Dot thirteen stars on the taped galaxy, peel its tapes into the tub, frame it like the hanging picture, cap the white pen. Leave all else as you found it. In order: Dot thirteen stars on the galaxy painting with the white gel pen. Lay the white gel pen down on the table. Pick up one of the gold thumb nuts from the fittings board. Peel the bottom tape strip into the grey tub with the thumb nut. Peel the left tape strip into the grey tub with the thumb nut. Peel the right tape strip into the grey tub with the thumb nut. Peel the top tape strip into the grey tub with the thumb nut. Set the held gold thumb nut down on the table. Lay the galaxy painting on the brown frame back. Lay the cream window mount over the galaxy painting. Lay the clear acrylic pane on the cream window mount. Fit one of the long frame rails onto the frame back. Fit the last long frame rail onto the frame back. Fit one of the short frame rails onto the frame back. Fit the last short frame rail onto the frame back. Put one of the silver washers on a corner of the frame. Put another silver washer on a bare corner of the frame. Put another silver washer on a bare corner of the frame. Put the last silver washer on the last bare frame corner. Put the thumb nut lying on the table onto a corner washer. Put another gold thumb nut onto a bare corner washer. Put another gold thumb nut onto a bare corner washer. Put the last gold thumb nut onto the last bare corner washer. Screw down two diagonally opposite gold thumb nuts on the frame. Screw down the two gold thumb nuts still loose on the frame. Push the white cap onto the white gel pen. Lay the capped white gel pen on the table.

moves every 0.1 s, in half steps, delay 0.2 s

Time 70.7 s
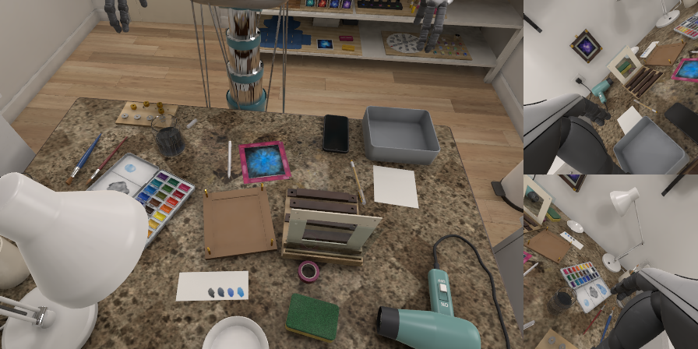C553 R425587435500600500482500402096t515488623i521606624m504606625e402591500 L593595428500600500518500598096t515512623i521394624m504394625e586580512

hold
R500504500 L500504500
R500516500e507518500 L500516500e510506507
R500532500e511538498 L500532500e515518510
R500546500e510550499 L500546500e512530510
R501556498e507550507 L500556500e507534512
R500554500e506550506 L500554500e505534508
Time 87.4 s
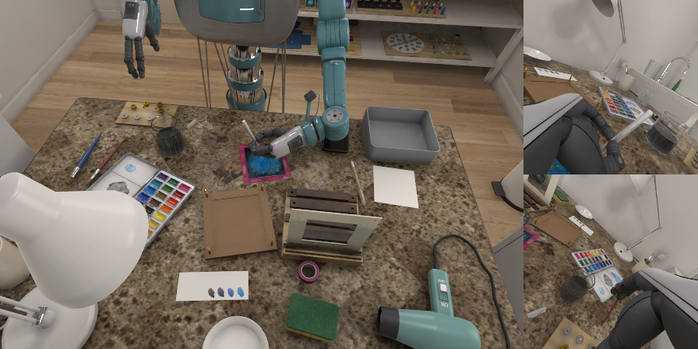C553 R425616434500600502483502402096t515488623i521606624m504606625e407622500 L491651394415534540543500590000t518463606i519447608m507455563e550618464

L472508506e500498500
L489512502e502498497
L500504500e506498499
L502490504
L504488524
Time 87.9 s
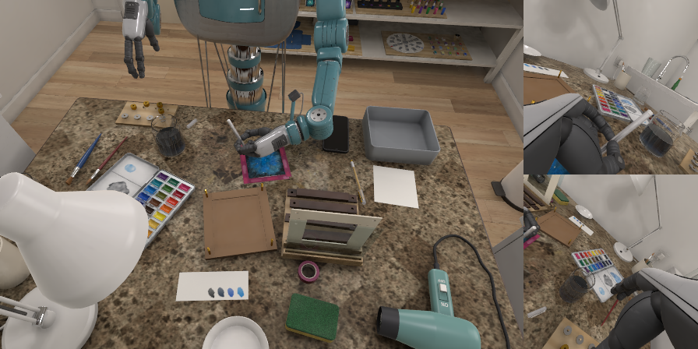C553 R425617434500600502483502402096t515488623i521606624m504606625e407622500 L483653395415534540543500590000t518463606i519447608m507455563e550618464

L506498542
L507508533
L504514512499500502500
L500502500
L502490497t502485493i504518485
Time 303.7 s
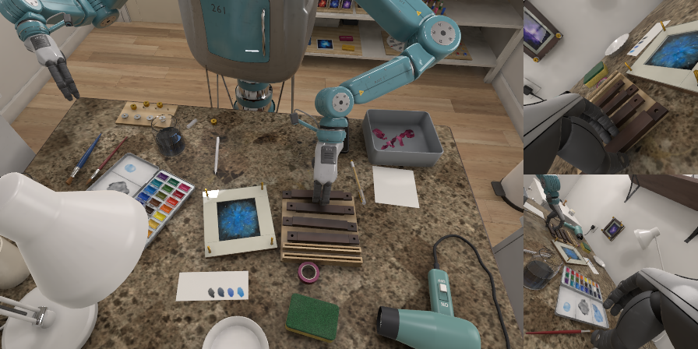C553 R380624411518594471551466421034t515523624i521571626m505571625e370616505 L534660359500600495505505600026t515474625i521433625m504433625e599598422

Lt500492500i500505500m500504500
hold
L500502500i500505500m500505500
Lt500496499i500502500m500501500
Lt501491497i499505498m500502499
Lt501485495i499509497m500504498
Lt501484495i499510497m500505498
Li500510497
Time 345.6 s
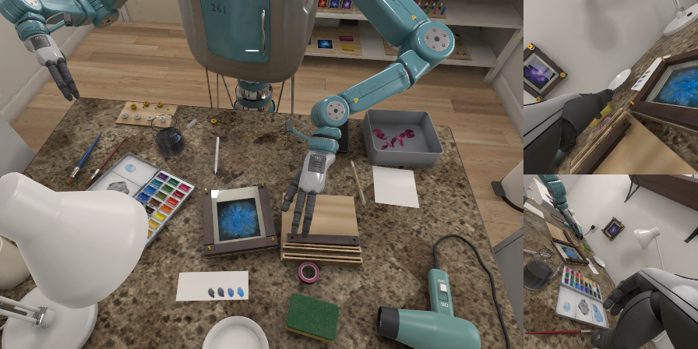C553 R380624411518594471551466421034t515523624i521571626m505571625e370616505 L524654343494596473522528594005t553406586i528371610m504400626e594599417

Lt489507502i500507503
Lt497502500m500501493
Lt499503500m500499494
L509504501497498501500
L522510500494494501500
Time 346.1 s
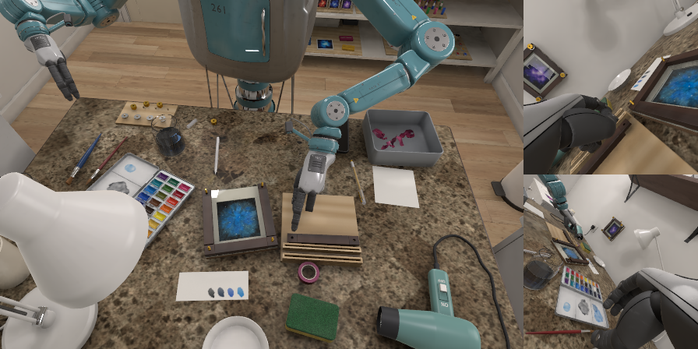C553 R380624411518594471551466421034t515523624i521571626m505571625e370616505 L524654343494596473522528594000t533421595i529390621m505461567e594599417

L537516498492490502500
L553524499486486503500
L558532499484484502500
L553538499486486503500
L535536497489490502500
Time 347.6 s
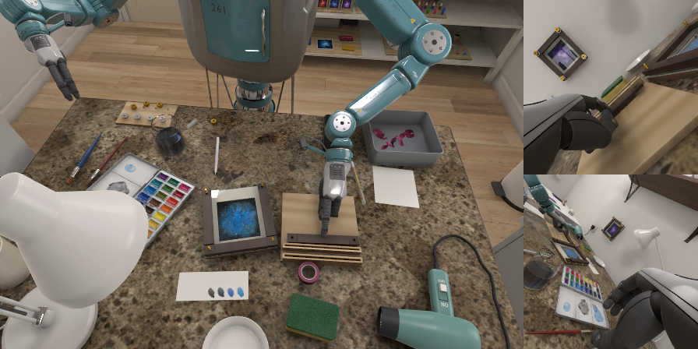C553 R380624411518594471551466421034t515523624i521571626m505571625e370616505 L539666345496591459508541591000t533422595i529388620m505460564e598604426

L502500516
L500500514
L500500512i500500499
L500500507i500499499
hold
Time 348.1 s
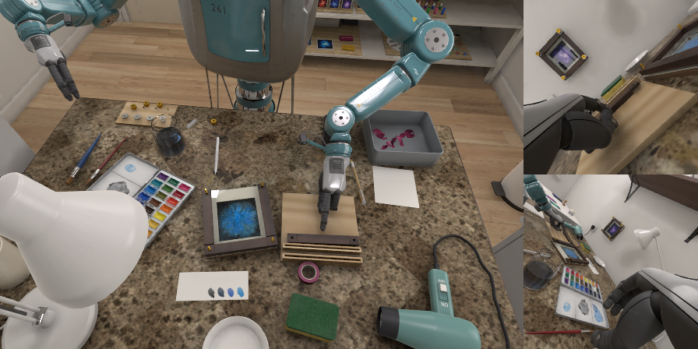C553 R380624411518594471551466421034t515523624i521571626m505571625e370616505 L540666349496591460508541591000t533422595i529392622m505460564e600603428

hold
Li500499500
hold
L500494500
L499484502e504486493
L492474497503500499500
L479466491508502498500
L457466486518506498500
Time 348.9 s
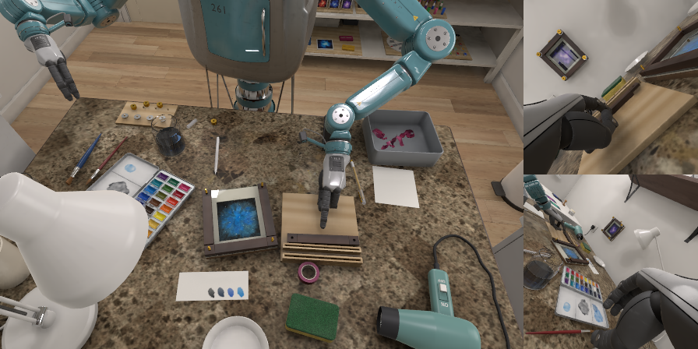C553 R380624411518594471551466421034t515523624i521571626m505571625e370616505 L539665350496591460508540591000t533422595i529390621m505460564e600602428

L437470480527508496500
L427476477531508496500
L423480476532510495500
L435492482527508496500
L460514488516504498500
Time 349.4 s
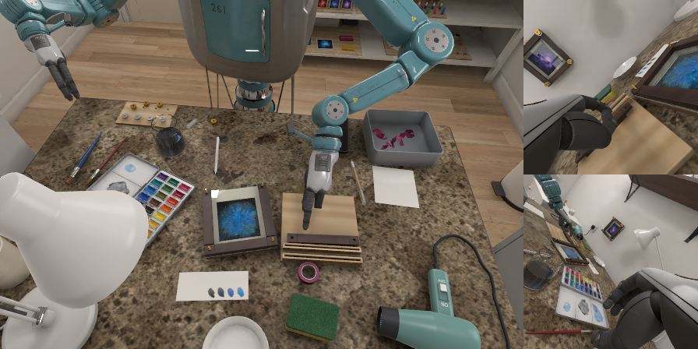C553 R380624411518594471551466421034t515523624i521571626m505571625e370616505 L527657346497597477513523596000t533422595i529390621m505460564e594601418

L484530495
L496530500
L500524500
L500516500
L500510500
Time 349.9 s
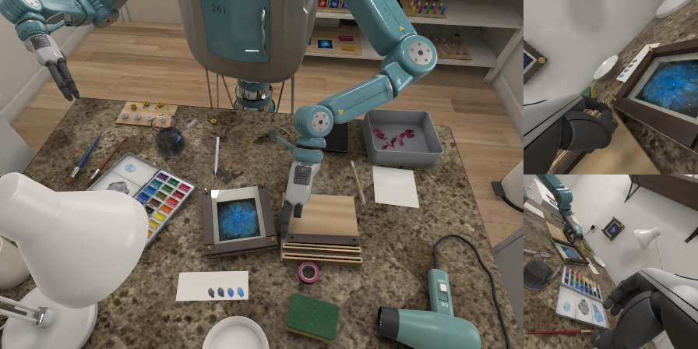C553 R380624411518594471551466421034t515523624i521571626m505571625e370616505 L518661344498599490517510598000t533422595i529390621m505460564e584605412

L504504500
L509500501
L513498506
L514500511
L516500515
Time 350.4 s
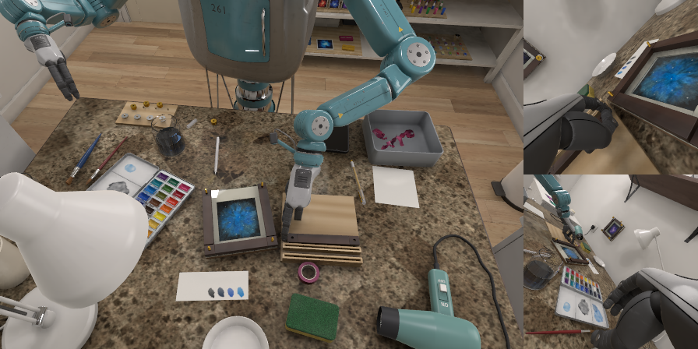C553 R380624411518594471551466421034t515523624i521571626m505571625e370616505 L519663344498599489517511598000t533422595i529390621m505460564e585605413

L516500515e519486508
L516500515
L515500517
L517502518
L516500515
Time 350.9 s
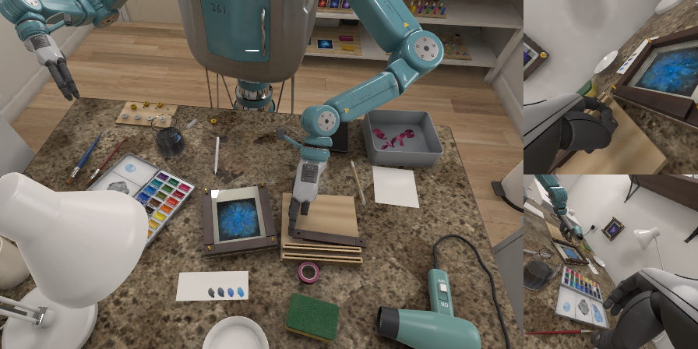C553 R380623411518594471551466421034t515523624i521571626m505571625e371616505 L523663347498599489517511598000t533422595i529390621m505460564e589603415

L516498515
L512498515
L504494512
L502480504
L505460496
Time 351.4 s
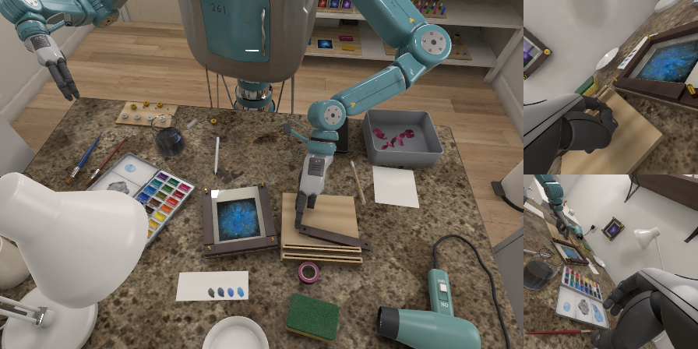C553 R380624411518594471551466421034t515523624i521571626m505571625e371616505 L527663352498599489517511598000t533422595i529390621m505460564e594601418

L508452491
L510456492
L508470495
L504486498500502500500
hold
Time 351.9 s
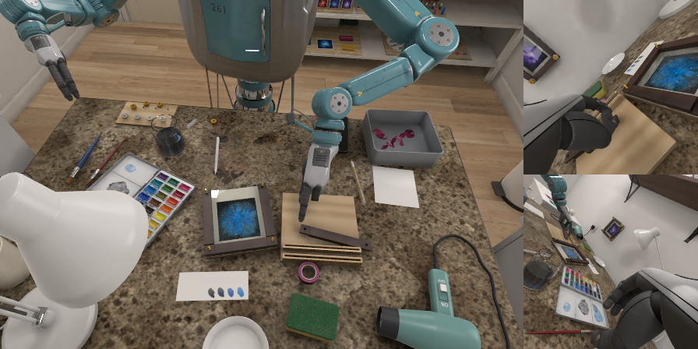C553 R380624411518594471551466421034t515523624i521571626m505571625e371616505 L528654351498599489517511598000t533422595i529390621m505460564e596597418

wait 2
Lt500501502
Lt499515515i498501501m500502512
Lt493547531i495503502m500491540
Lt486574528i493504503m499459557
Lt486569514m500435546
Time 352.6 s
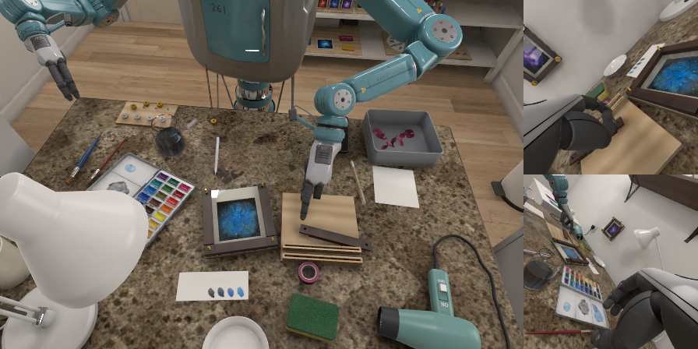C553 R380624411518594471551466421034t515523624i521571626m505571625e371616505 L529652351498599489518511598000t533425599i528390622m505461567e597596418

Lt488548498m499444520
Lt494524495m498469502
Lm499489499
hold
hold
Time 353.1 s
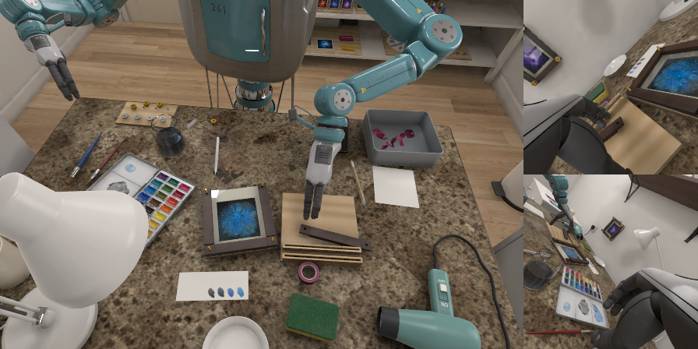C553 R380624411518594471551466421034t515523624i521571626m505571625e371616505 L529652351498599489518511598096t516508624i522394624m504398626e597596418

hold
hold
L508500491503502499500t500493502i500507502m500503500
L516500482t500487502i500512502m500508500
L524498470503504499500t500485501i500515501m500512500
L530498465503508499500t500489500m500512500
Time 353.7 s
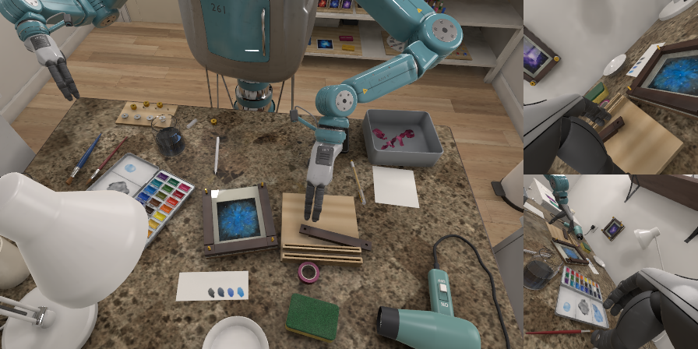C553 R380624411518594471551466421034t515523624i521571626m505571625e371616505 L530652350498600490519510598096t516509624i521398625m504396625e597595418

L535498461503510499500t499491499i500508499m500512500
L533498460503508499500t499489500i500510500m500512500
L530500457503508499500t500487500i500511500m500512500
L524502459503508499500t500488500i500512500m500512500
L513504461503504499500t500490500i500512500m500512500
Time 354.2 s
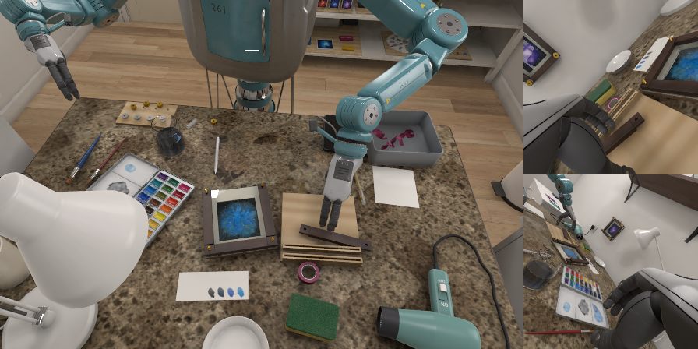C553 R380624411518594471551466421034t515523624i521571626m505571625e371616505 L539652339498600494526507596055t515488625i521419626m504417626e597592417

L501506465t500491500i500508500m500512500
L494506472t500496500i500506500m500506500
L495504482t500497500m500504500
L497502491t500499500
Lt501494499i500505499m500503499
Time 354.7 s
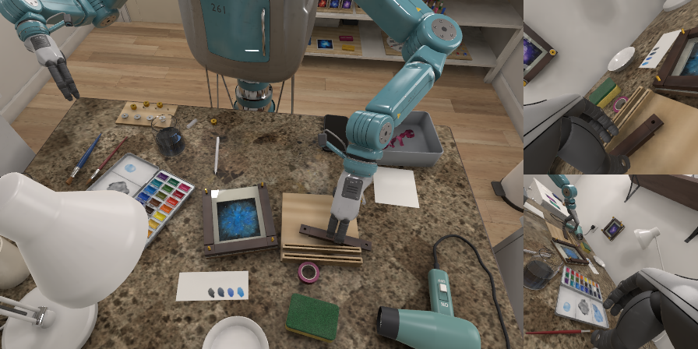C553 R380624411518594471551466421034t515523624i521571626m505571625e371616505 L539653331498600495528505596030t515476625i521432626m504431626e593594413

Lt500498500i500502500m500501500
Lt500499500i500499500
L500502500i500498500
L500510500500502500500
L500522500
L500528500
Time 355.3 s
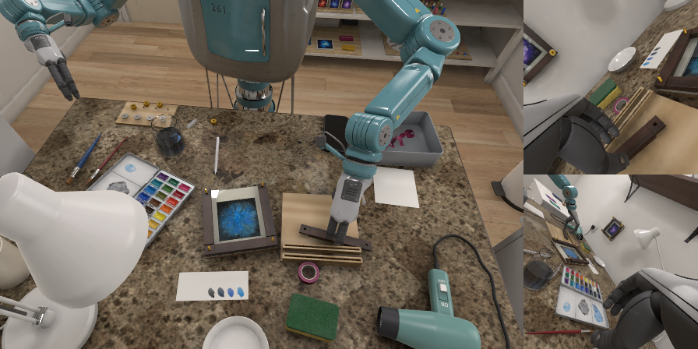C553 R380624411518594471551466421034t515523624i521571626m505571625e371616505 L539653331498600495528505596026t515474624i521433625m504433626e592594413

L500526500e495504497
L501520503
L502512508
L505510515m500499500
L506510516
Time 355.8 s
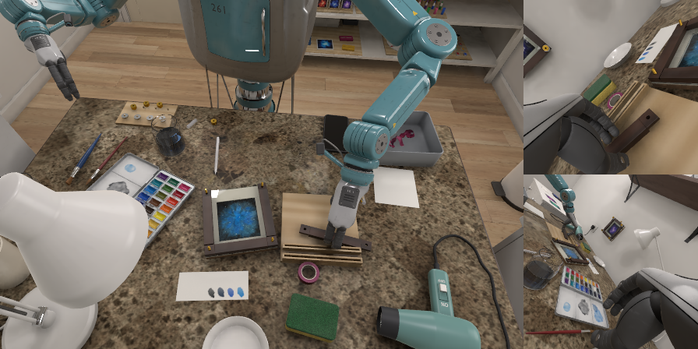C553 R380624411518594471551466421034t515523624i521571626m505571625e371616505 L539659331498600495529506596026t515474624i521433625m504434625e592595413

L506510516
L502506511
L501502506
hold
hold
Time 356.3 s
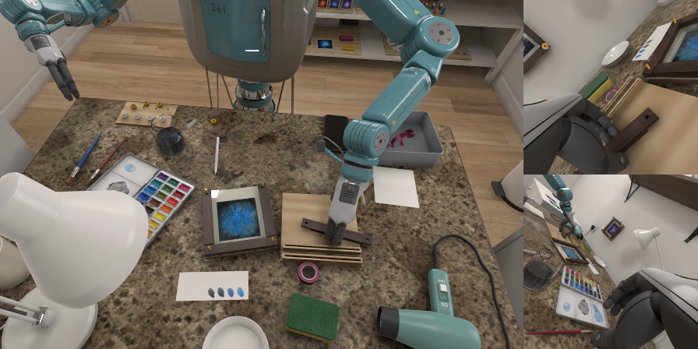C553 R380624411518594471551466421034t515523624i521571626m505571625e371616505 L540660334498600495529506596026t515473624i521432625m504432625e594595414

Lt500498500i500502500m500503500
Lt500496500i500504500m500505500
Lt500496500i500504500m500505500
Lt500496500i500505500m500505500
Lt500501500i500505500m500499500
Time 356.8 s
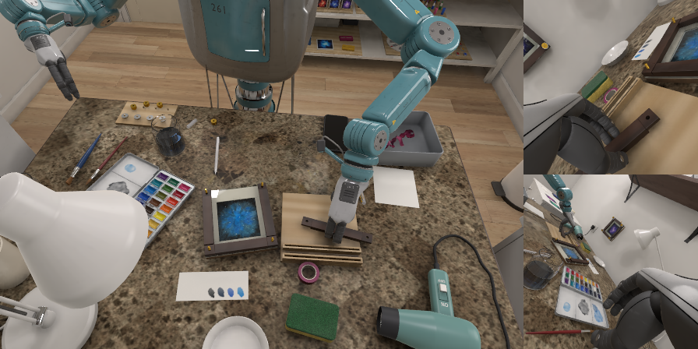C553 R380624411518594471551466421034t515523624i521571626m505571625e370616505 L540660335498600495528505596021t515471624i521435625m504436625e594595414

Lt500497499i500501499m500501499
Lt501491497i499504498m500503498
Lt501485495i499507497m500505498
Lt501485496
Li500508498
hold
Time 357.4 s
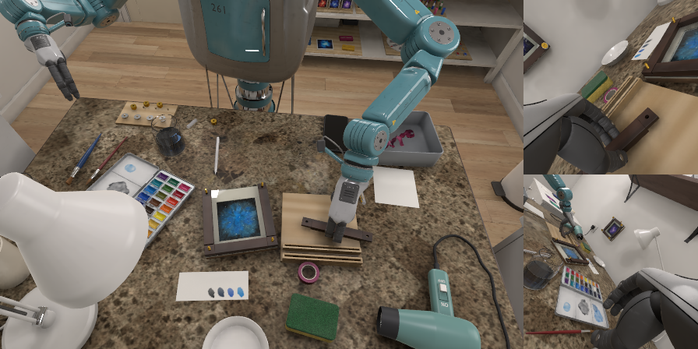C553 R380624411518594471551466421034t515523624i521571626m505571625e370616505 L540660335498600495529505596018t515470624i521437625m504437625e594595414

hold
L500474500m500505498
L494446501
L471424512500494500500
L439424527500488500500
L409450541500482500500
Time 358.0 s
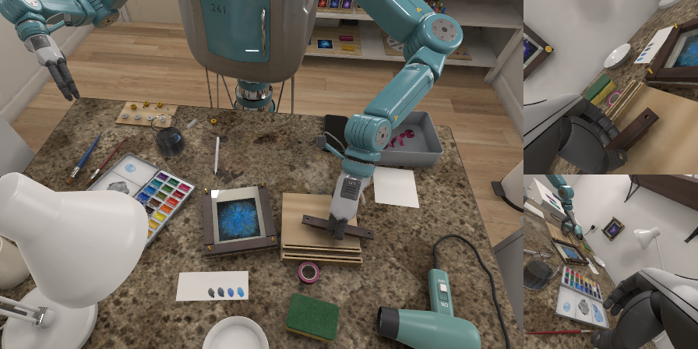C553 R380624411518594471551466421034t515523624i521571626m505571625e370616505 L539653335498600495528505596017t515469624i521437625m504437625e595592414

L392480549501476498500
L384496551501474498500e425538458
L383500553500476500500
L383500553500476500500
L381502554500476500500
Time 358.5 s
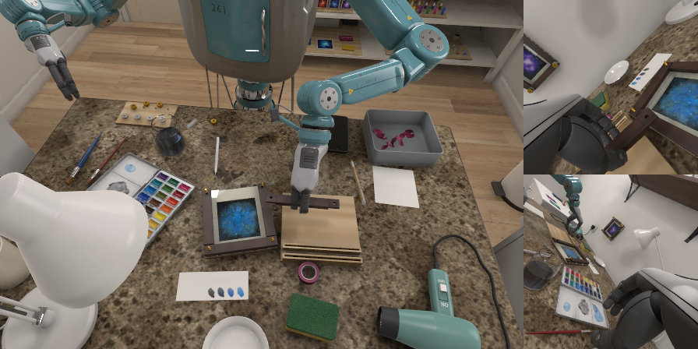C553 R380624411518594471551466421034t515523624i521571626m505571625e370616505 L517644345500600495511505599017t515469624i521437625m504437625e584598408

L383504553500476500500e377534477
L391510551501478498500e380526487
L424526536501484498500e413522498
L461540520500492500500
L487532506
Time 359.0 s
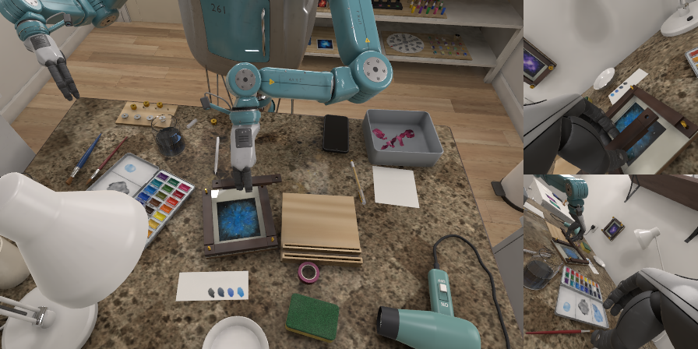C553 R380624411518594471551466421034t515523624i521571626m505571625e370616505 L483646360501600495488505599017t515469624i521437625m504437625e551609400

hold
hold
L502500501500500500500
hold
Lt500487496i499509497
L500506500
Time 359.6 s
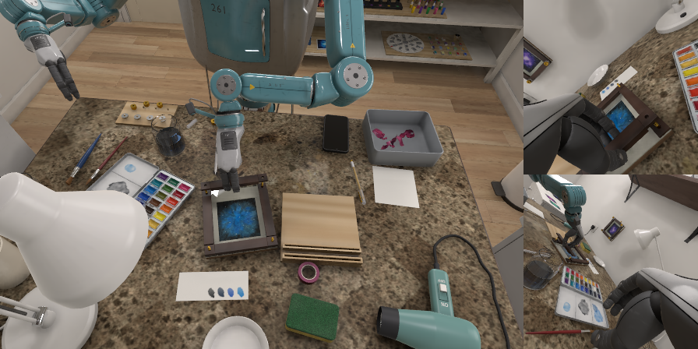C553 R380624411518594471551466421034t515523624i521571626m505571625e370616505 L481651361501600495486505599017t515469624i521437625m504437625e549610401

L500512500497502501500
L500516500494502501500
L500514500
L499510502
L498506499
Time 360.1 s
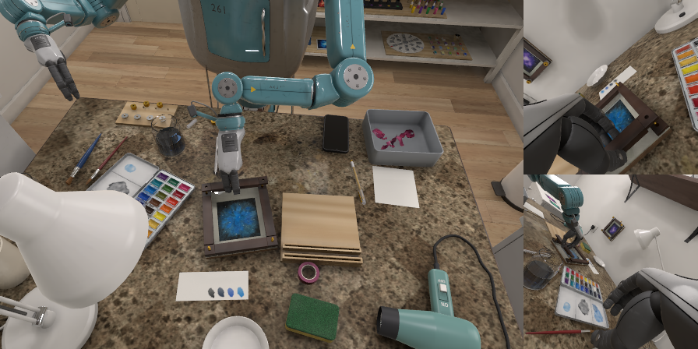C553 R380624411518594471551466421034t515523624i521571626m505571625e370616505 L481654361500600492487508599017t515469624i521437625m504437625e550612402

L500504500
L500506500500502500500
L500508500
L500510500
hold
hold
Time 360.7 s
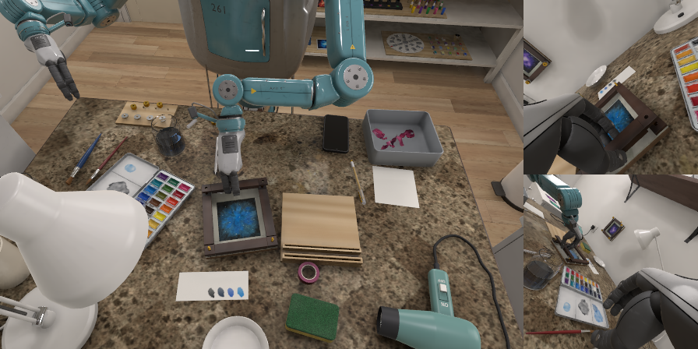C553 R380623411518594471551466421034t515523624i521571626m505571625e370616505 L480654361500600492487508599017t515469624i520438625m504437625e550612403

L502506501
L502502501
L500500500
L498498499
L497500501
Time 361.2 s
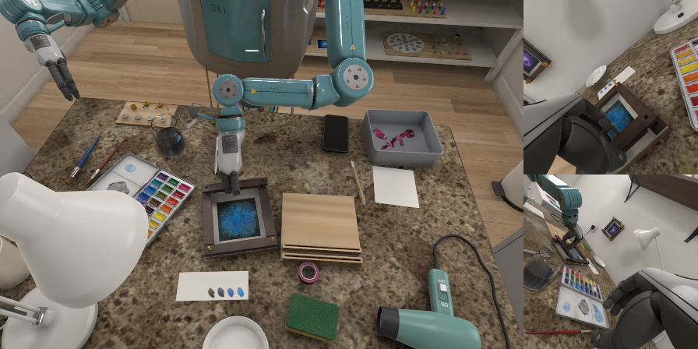C553 R380624411518594471551466421034t515523624i521571626m505571625e370616505 L480654361500600492487508599017t515470624i520438625m504437625e550612403

L498502499
L500506500
L500506500
L499506502
L500506500
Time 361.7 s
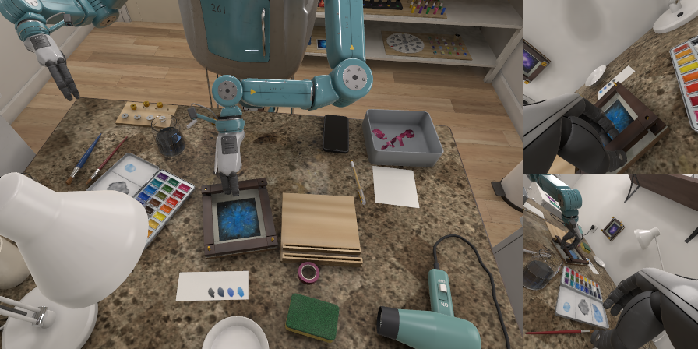C553 R380624411518594471551466421034t515523624i521571626m505571625e370616505 L480655361500600492487508599017t514470624i520438625m504437625e549612403

hold
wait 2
L500500500
L500502500
L500504500
L499506502
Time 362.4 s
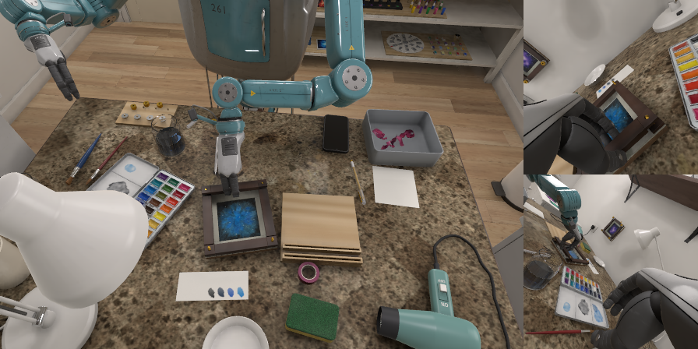C553 R380624411518594471551466421034t515523624i521571626m505571625e370616505 L480656361500600492487508599017t514470624i520438625m504437625e549613403

L499508502
L500506500
L500504500
L500506500
L500508500
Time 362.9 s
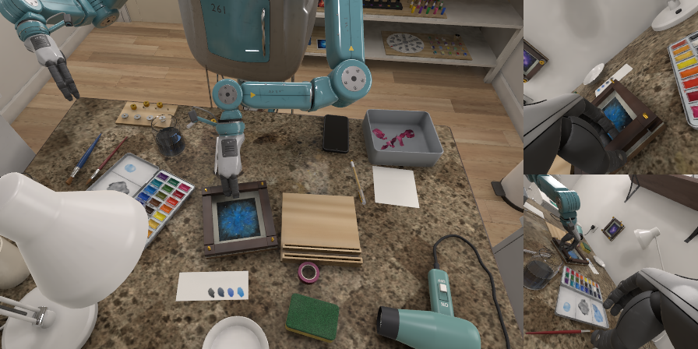C553 R380624411518594471551466421034t515523624i521571626m505571625e370616505 L480657361500600492488508599017t515470624i520437625m504437625e549613404

L500506500
L500504500
hold
hold
Lt501484495i500510497m501506498
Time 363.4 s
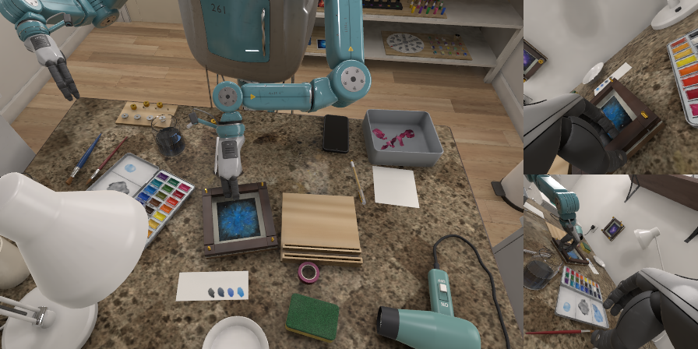C553 R380624411518594471551466421034t515523624i521571626m505571625e370616505 L480659361500600492487508599017t515470624i520438625m504437625e549614404

Lt502477492i500515495m501508497
L506500506500504500500t502476491
L510500514500508500500m500509497
L517500521500514500500i499516494
L523500527500518500500e542494501
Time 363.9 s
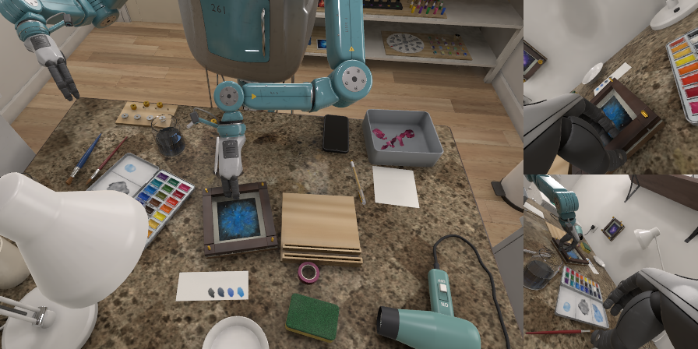C553 R380624411518594471551466421034t515523624i521571626m505571625e370616505 L481659362500600492490508599016t515468624i521437625m504437625e551614404

L524500530500518500500e546492503
L524500530500518500500e543494507
L523500531500518500500e541496507
L520500535500516500500e538496508
L518500538503512499500
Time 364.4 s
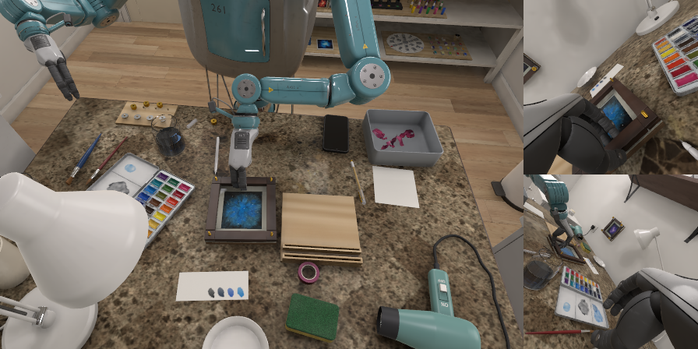C553 R380624411518594471551466421034t515523624i521571626m505571625e370616505 L486659369499600492505508600016t515468624i521437625m504437625e560613405

L517500544503510499500
L515500550500510500500
L515500555500508500500
L515500555500506500500
L513500556500504500500
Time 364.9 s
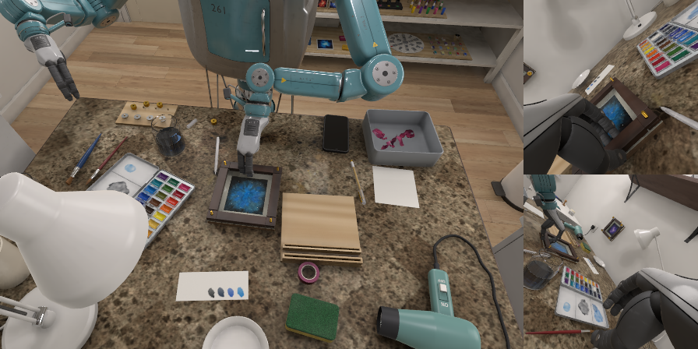C553 R380624411518594471551466421034t515523624i521571626m505571625e370616505 L491659382498600493516508598016t515468624i521437625m504437625e570613409

L513500556500504500500e511506512
L513502556e510506511
L513500556e506510513
L513500556
L517500554
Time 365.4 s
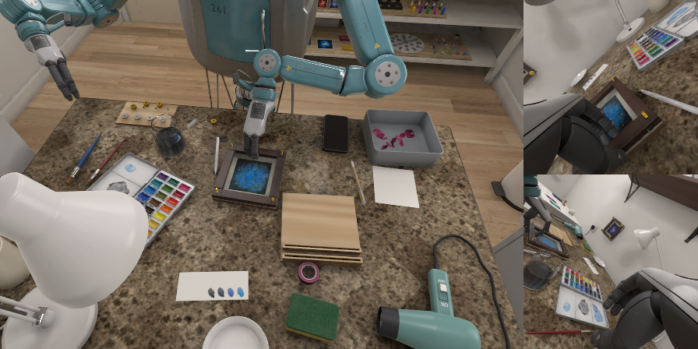C553 R380624411518594471551466421034t515523624i521571626m505571625e370616505 L494659397497600492519508598016t514468624i521437625m504437625e573615413

L523500549501498498500
L532502535501494498500
L535502520500492500500
L532500509500492500500
L523500505500494500500t504478492m501511495
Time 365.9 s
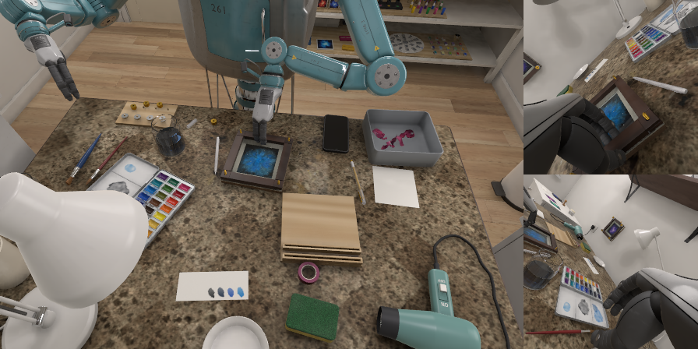C553 R380624411518594471551466421034t515523624i521571626m505571625e370616505 L500659407498600493516508598016t513468624i521438625m504436625e576618417

L512500503
L504500500
Lt505477492
hold
Lt504482495i499511496m500508497
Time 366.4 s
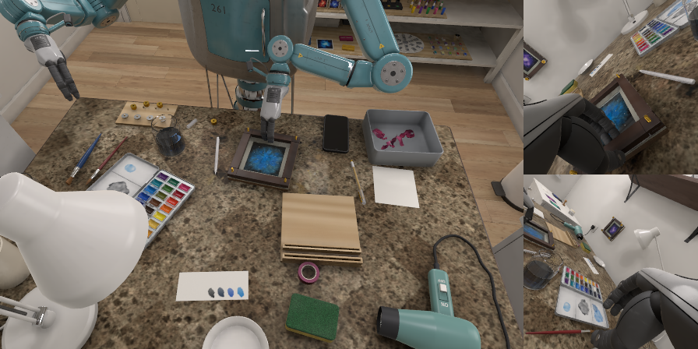C553 R380624411518594471551466421034t515523624i521571626m505571625e370616505 L504659408498600492513508599016t513469624i521438625m505437625e580617419

Lt501494498i500504499m500503499
Lt500500499i500499500m500499500
Lt500501500i500498500m500498500
Lt500501500i500498500m500498500
Lt500501500i500498500m500498500
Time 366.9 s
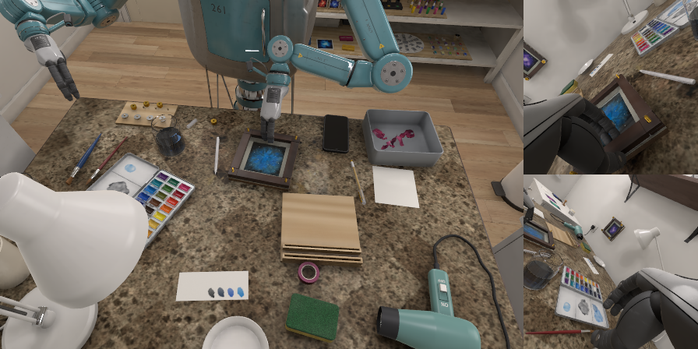C553 R380624411518594471551466421034t515523624i521571626m505571625e370616505 L504659408498600492513508599020t513471624i521437625m504436625e580617419

Lt501505500i500495500m500495500
Lt502507500i500493500m500494500
Li500494500m500495500
hold
hold
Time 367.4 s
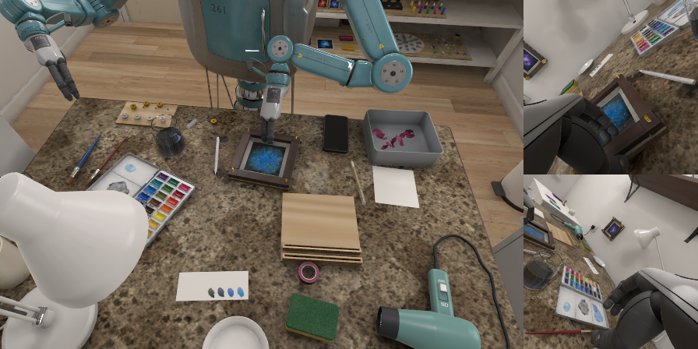C553 R380624411518594471551466421034t515523624i521571626m505571625e370616505 L504659408498600492513508599033t514478624i521430625m504429625e580617419

hold
Li500499501
hold
L500498500
L493490500
L485480497e478500486
L478468483e471496474
L475456462e471488467
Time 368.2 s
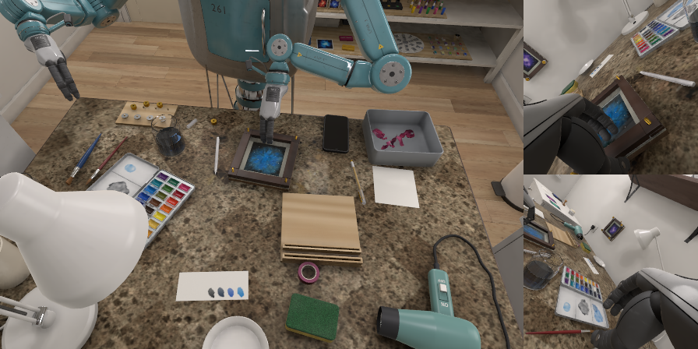C553 R380624411518594471551466421034t515523624i521571626m505571625e370616505 L503657408498600493513508599036t514479624i521428626m504428625e579617419

L479446429500504500500e488468464
L493440405497512501500e520444465
L529440404494532506500e590410494
L563444414489552510500e648384536
L582448429487564513500e657378578
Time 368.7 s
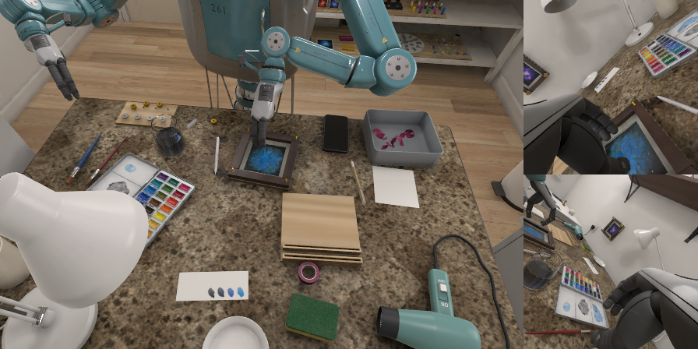C553 R380624411518594471551466421034t515523624i521571626m505571625e370616505 L499644392497600491520509598036t514479624i521428626m504428625e576611411

L586454441487566513500e631384596
L576458449485558512500e590392582
L558466462487544508500e549420553
L544476469491532506500
L536482473494528506500
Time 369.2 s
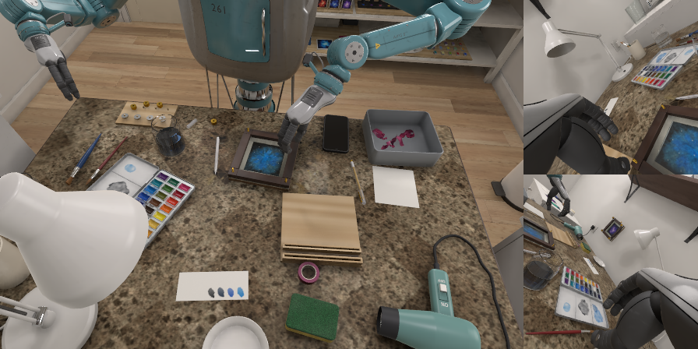C553 R380624411518594471551466421034t515523624i521571626m505571625e371616505 L519632375482597485565523573036t514479624i521428626m504428625e608581427

L536482473494528506500
L538482475494528506500
L539482473494528506500
L537480472494530506500
L534480474494530506500
